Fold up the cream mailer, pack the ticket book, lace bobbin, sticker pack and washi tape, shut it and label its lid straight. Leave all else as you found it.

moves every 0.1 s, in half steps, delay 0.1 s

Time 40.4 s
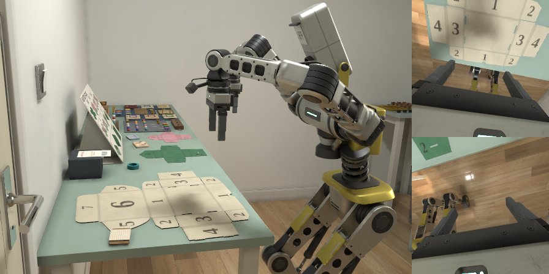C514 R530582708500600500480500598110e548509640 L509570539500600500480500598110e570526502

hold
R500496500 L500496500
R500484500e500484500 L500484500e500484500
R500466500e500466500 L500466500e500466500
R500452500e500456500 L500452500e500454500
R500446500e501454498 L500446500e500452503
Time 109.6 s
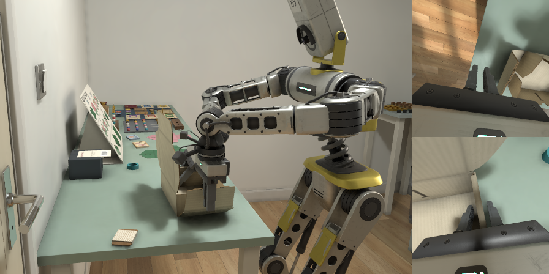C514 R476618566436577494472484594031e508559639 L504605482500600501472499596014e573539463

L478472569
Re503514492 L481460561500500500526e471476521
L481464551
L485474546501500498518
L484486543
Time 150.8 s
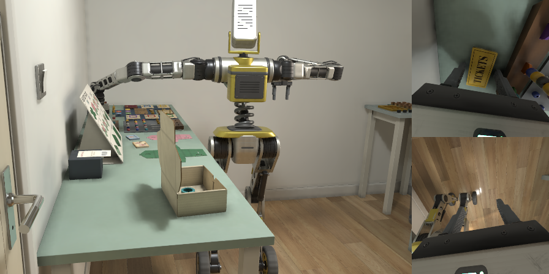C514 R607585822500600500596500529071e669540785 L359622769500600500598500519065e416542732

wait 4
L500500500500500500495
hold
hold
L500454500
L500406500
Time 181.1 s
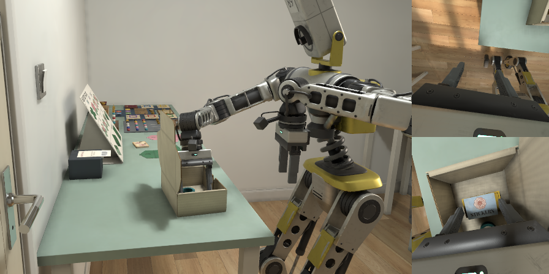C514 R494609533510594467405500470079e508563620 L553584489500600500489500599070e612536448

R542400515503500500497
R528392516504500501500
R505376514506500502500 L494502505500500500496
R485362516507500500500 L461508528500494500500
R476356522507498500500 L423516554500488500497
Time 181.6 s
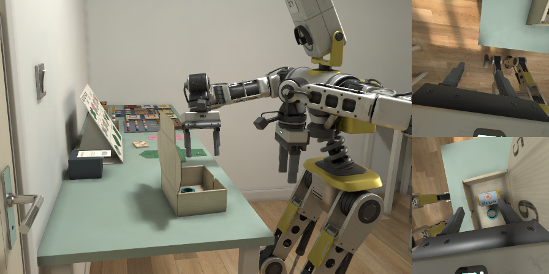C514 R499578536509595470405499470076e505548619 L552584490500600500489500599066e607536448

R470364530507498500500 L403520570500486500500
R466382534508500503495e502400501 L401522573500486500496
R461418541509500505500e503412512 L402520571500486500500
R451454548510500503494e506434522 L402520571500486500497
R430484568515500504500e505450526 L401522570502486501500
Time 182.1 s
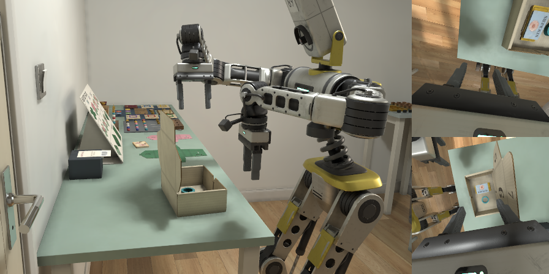C514 R491550544507597476405499469071e505528619 L529589506501600500478500597059e579536454

R413498587521500506495e507458530 L407520565502488501500
R414512588522500507500 L443512542
R425532578520500507496 L478504516499498502500
R434568566517500508500
R444594556515500507500
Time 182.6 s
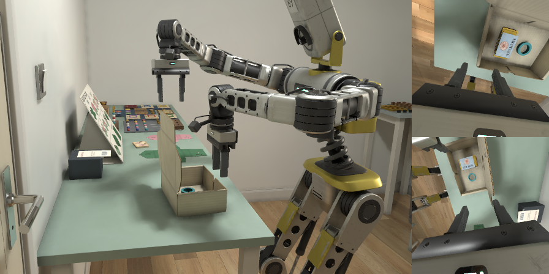C514 R471551564503600493405500469056e506521625 L511593519501600500470500595056e560538466

R466570534510500503500
R489526511
hold
hold
hold
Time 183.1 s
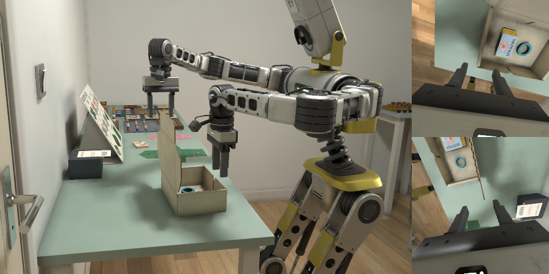C514 R464564572500600500405500469056e504527628 L512593519500600500470500595056e560538466

R509504456 L503512500500500500460
R520510412500500500494 L505524496500500500460
R530516389e512496409 L504532495500500500460
R530516402 L500532497500500500483
R520508442 L499534502
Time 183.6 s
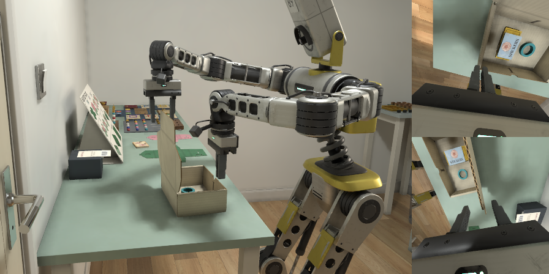C514 R468566554500600500405501469050e507527611 L512598518500600500470500595000e561540466

R509504479499500502460 L502536501
R501500498499500502460 L500538500
R499500502500500500480 L500534500e499508502
L500522500
R500500500499500502500
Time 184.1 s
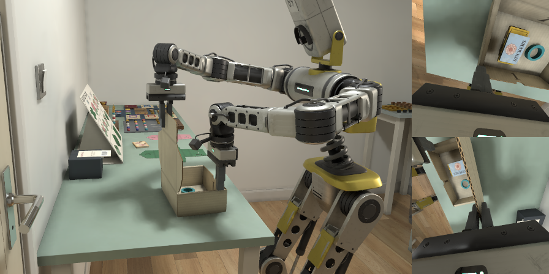C514 R470567550500600500405500469002e507527609 L512605519500600500470500595000e560543466

R500502500494500518500
R502502501489500537500
R499504502484500553500
R493504500480500565500
R491508498478500574500e496500570
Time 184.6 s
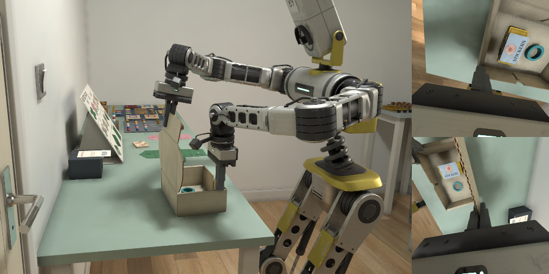C514 R471567550470595490409469471002e504528625 L512605519500600500470500595000e560543466

R490510500477500576500e499506557
R490512500477502576500
R488512499478502574500
R488514499479500573500
R491514498479500570500
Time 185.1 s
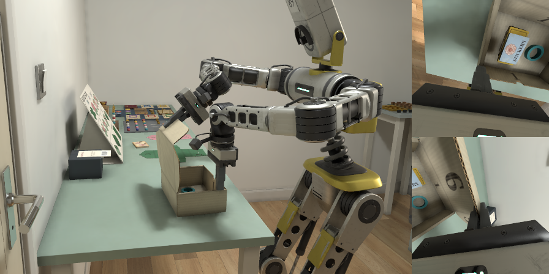C514 R469568549418550474452414485002e504534635 L512605519500600500470500595000e560543466

R488516499480502568500
R487516497479502567500e500554470
R487516497481502561500e504552462
R487514497483502555500e505548464
R488512499487502543500e506540469
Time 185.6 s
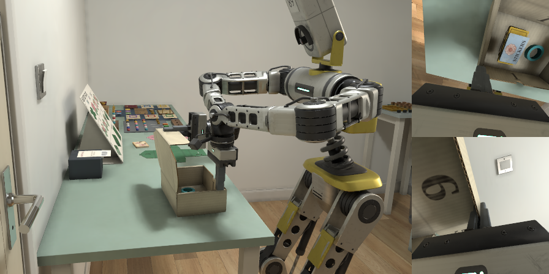C514 R468571549406488469511401504002e504548628 L512605519499600500470500595000e560543466

R491510498491502531522e505528474
R494508501e503514487
R500504503502502497512
R518498516508502473500
R539492538515502451503 L501516498501500498516
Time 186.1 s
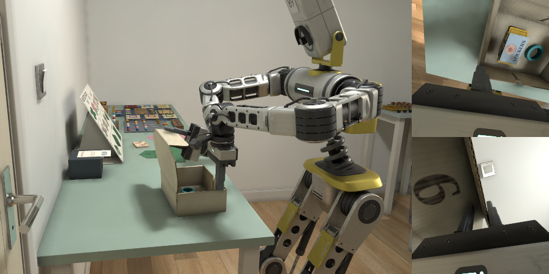C514 R468572549408473470526404508029e505550627 L512605519499600500470500595000e560543466

R545482560520502437500e498444582 L499482492501516498500
R535470575522500436500e506428598 L496436482500538500524
R520468579519498436500e519424610 L492406471502554507500e506472492
R509472577514496435500e516460565 L490412464509560512504e536468472
R494482566506492434500e543450611 L483426449515562517500e551472466
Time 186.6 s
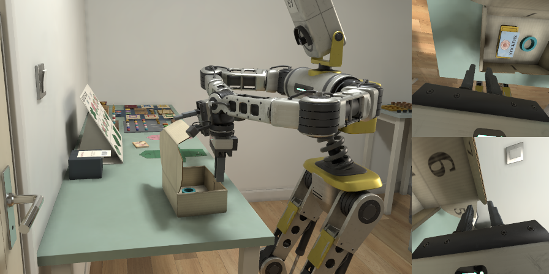C514 R477566566409530471471405492032e507535653 L511592515498600502498498600028e565537462

R480490555496486434503 L474432435517562521505
R474496550488486433500 L472444431516562522500
R475500542488488433500 L470452434517562523503
R473498532488488433500 L463464446519562522500
R474498520488486433500 L458474463517560523500
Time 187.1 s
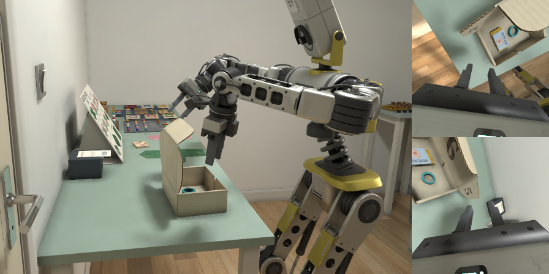C514 R473564579441570461427433490035e517529672 L505577500486597520548489587036e576536456

R475504506489484436500 L453484482518560526500
R477512490490480437500 L449488494518558529500
R477524474491476443500 L449492501519554527500
R472536464491476450500 L451494508516548525500
R472540464492478458500 L456496511514540521500
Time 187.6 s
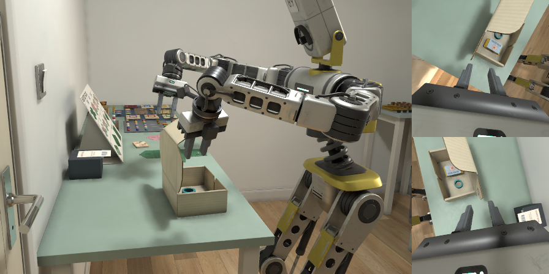C514 R466566579495585448404482480035e512531664 L493572495482587545587493548036e572540458

R483526477494486475500 L474498508509524515500e476504514
R493510492 L490500503e492496504
hold
hold
R505530481 L494530518500500500500
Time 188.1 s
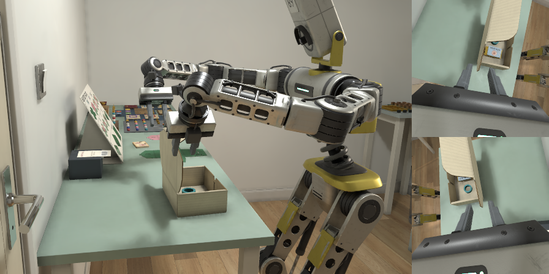C514 R462571574517582445405500469035e507535651 L487571496482582555595500531036e567541461

R511558463500500500500e497520488 L489556537500500500497
R512560461e494518485 L488560539
R508540473 L491542528
R505522486 L496522515
R502506494500500500465 L499506504500500500467
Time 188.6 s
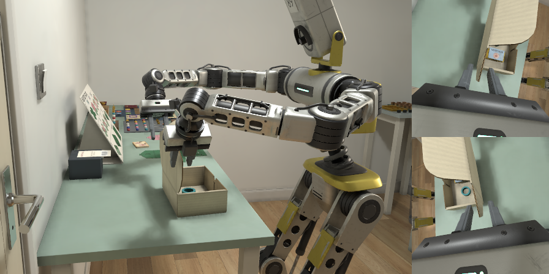C514 R464582567517582445405500469035e506539648 L485582503483582555595500531033e565545462

hold
hold
hold
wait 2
R502500501500504500500 L500500500500496500500
R508500503500528503500 L508500503499474502500
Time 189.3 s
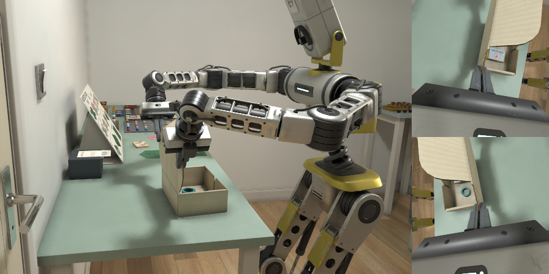C514 R464583567517582445405500469002e506539648 L484583504483582555595500531002e565546463

R515502504499552504500 L515500507499448504500
R522502504498566506500 L521500511498434506500
R523502503498570506500 L520502513500430507500
R524504501495568506500e519468540 L519504515500432507500e545484477
R524504498495564506500e513472523 L519504515501438508500e531490486
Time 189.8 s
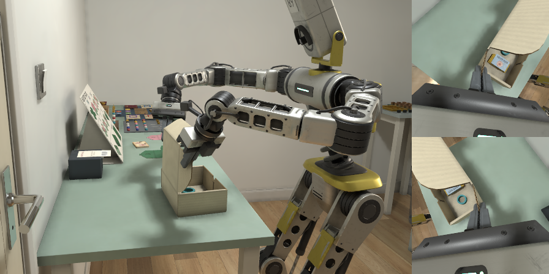C514 R469583567484580442402495520002e512535664 L488583506453580538568505573002e580545454

R525506497495560506500e504502508 L518506516501440508500e514512495
R524508496491562508500e496540495 L515508517503438510500e498542506
R523510493490566510500 L515508519505434514500
R521510489487568510500 L514510521505430516500
R521510489483572509500e476558439 L511510521508428519500
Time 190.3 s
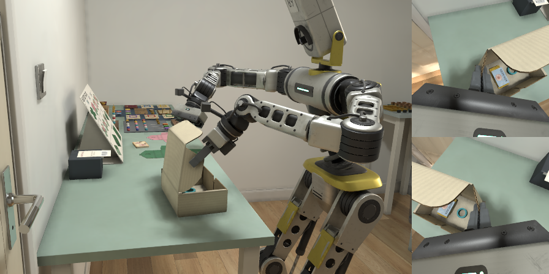C514 R476584566447572455430492571002e511541661 L493584511431572505516508598002e579552456

R521512489480570513500e476562426 L510512523510432523500
R520514490478562516500 L509514522510440526500
R519516495480546520500 L512518517506456528500
R520520500482528527500 L517522513500472533500
R520526503484514533500 L521528511495486536500
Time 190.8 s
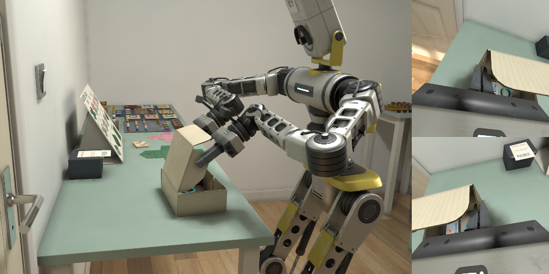C514 R481586564421557477473502596002e507553646 L496586516422557473466499594002e568562465

R522530507485506539500 L524532508489494540500
R521532506488500541500e511542489 L522534507487500540500
R518532506491498541500e510536487 L519536505485502539500
R512524504492498530500e509528489 L515528504489502527500
R506512502497500513520
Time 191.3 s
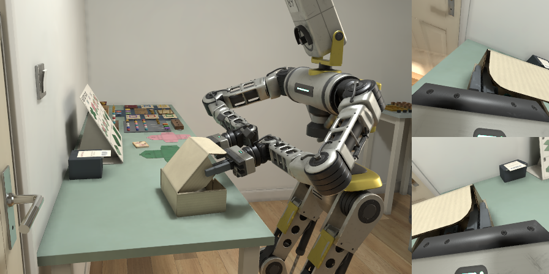C514 R486593565406521475476507597002e510564643 L501593518409521465463494593002e572574468

L502506501500500500500
hold
hold
hold
R512496504503498500500
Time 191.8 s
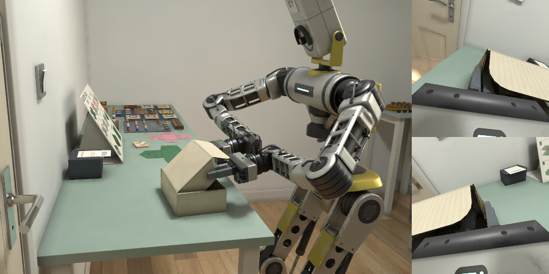C514 R487595565404516475476506597022e510566642 L502594518407515465464494593002e573575469

R533494513506494502500
R545492517506494502500
R543494516504496501500
R522496530504490498500e514502544
R493500555506480495504
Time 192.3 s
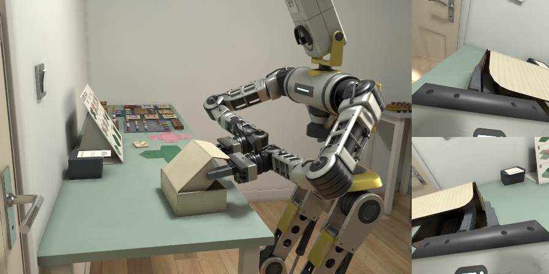C514 R496593570406517470470502595022e512567647 L502594518407515465464493593002e572575469

R460492562511474483500 L500504500
R437476545517472465500
R436466527521474456505e531376597
R456462514521474456500e530390563
R472464506522476459504e525410537 Le501500498
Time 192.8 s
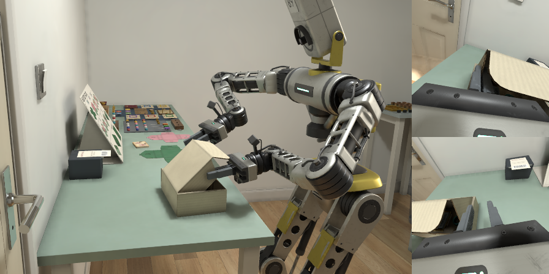C514 R483588581424547454448500586031e519541675 L502594518407515465464494593002e573576469

R488456496530472468500e511414509
R499450489543468477505e498406483
R506446482551464483500e489406459
R511444476553464483504
R515452471553462483500
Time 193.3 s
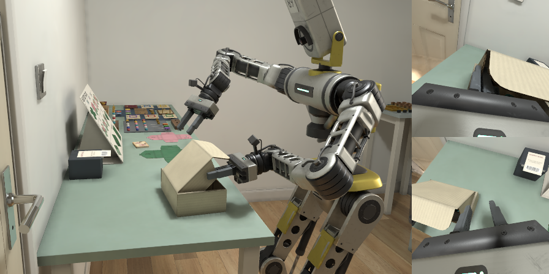C514 R482574578450577461425484565044e519518669 L502594518407514465464494593002e573576469

R516464469553462483507
R520482465547458478500
R520496457536452472508
R522508451528450466500
R524510443525450464508
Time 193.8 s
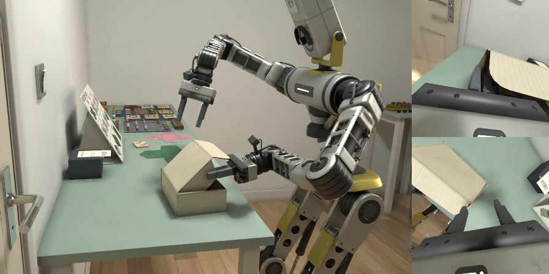C514 R487569568481596480404485522059e512509649 L502594518407515465464494593002e573576469

R527512435525448464500
R528514428525448464507
R529520424522450464500e489530363
R528526421521452466500
R525536441517464475500
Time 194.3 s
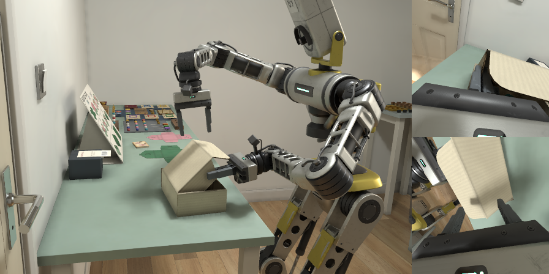C514 R495574549519598503405519477074e508517615 L502594518407515465464494593002e573575469

R521550473
R511554499
R508548506499500502495
R505534504497500508500
R500520500494500518500e498486519
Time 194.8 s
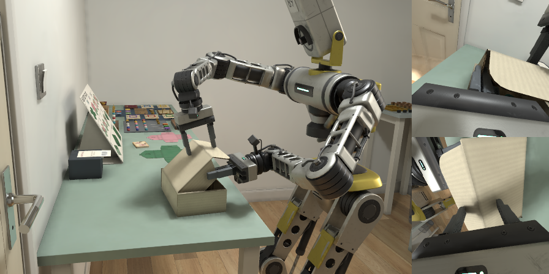C514 R499586546522597507407523470069e508524610 L502594518407514465464494593002e573575469

R498510499494500518500
hold
hold
L498504499501500496520
hold
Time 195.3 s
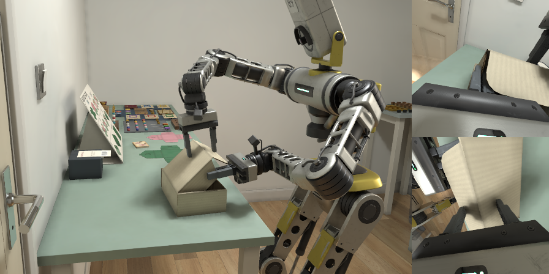C514 R498587545514599504406515470069e508522612 L502595518407515465464494593020e573576469

L498500499501500498500
L513496503498502499500e501492496
L535492510494506498500e507492490
L546492513494506498500e510500493
L544494511e510508497
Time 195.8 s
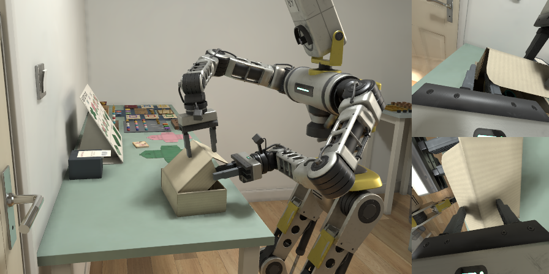C514 R498587545514599504406515470069e508522612 L508594520407516468467497594022e574575468

L534498488498508496500e531486473
L527500452496520492508e572444432
L508498430495532484500e604404411
L487496435498540470500e608380422
L477494447501544463508
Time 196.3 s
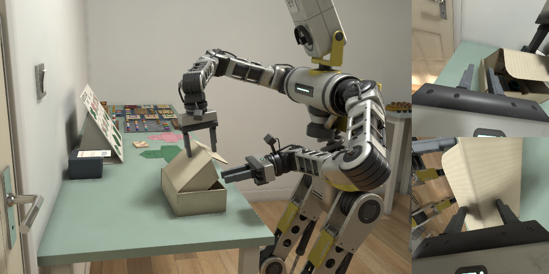C514 R498587545514599505406515470069e508522612 L513593510404524484484502599030e587565456

L478496460502542461500
L480498470502542464510
L482498484497540468500
Re500500500 L485500493491540473500e500454497
Re500500500 L484504501485540473511e474450500
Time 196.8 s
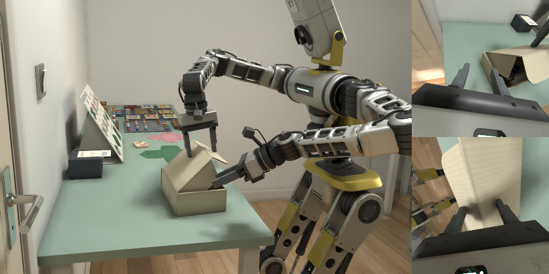C514 R498587545514599504406515470069e508522612 L507593502419555519525504597048e606540448

L484506501482540474500e461444505
L486506502480540474500e451446508
L486504499477540474510e449460511
L486506502474546472500e442476513
L488508506472552468511e431486518
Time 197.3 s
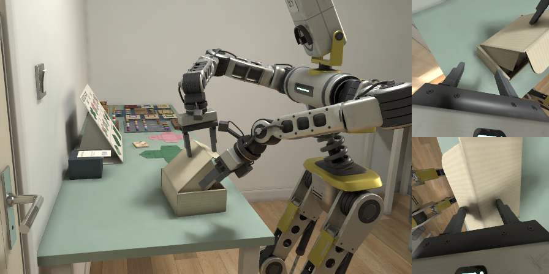C514 R498587545514599504406515470069e508522612 L503594501445577531560511579069e593529450

L490508510473556466500e419478526
L493506512473556466510e413478534
L495504514472556468500e413480541
L496510522473552469500
L490530543480534480500
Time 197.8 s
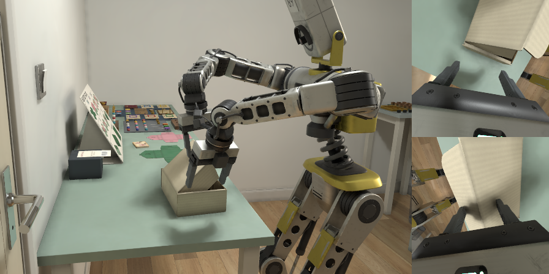C514 R498587545514599504406515470069e508521612 L501596505487595527593502538090e571524460

L484548556490516490500
L488550539497506498500
R497502500499500504493 L495540514500502500503
R494508501495500516500 L500532500
R493512500490500530484 L501528498
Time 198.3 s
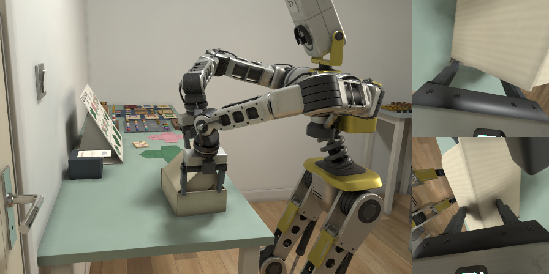C514 R498587545509600503405509470062e508521613 L499605513492597524595500530092e561528466

R491514498489500537500 L501530498e495506504
R488514496488500539490
R488516496487500540492
R490518497487500540497
R492520497488500539500e511474496
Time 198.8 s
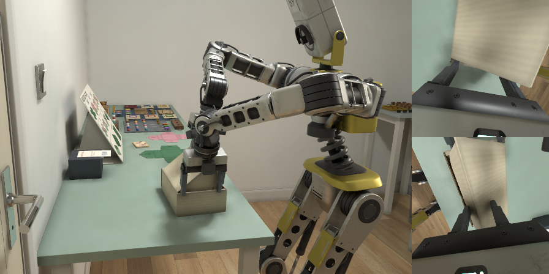C514 R497590545477597493408476470046e508515617 L499605513492597525595500530092e561528466

R496524499489500537500e511478486
R500526500491500531500e508488483
R504528501492500524505e505496484
R506528502495500516500e502506484
R506528502498500509500e499508489
